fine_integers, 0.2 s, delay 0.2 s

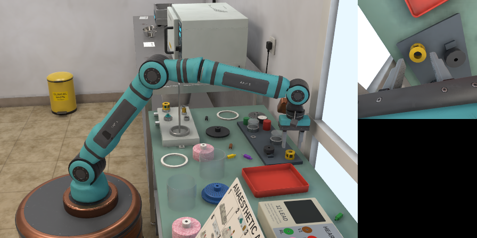R 953 -108 74, 0 0 -100, -100 -5 0, 49. Base. Camera 685 -1605 849, -11 90 -41, 99 11 -1
95339,-10810,7398,-22781,21596,52,4932,0,0,0

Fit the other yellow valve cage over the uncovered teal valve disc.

95214,-10743,6594,-22782,21597,59,4932,5,2,0
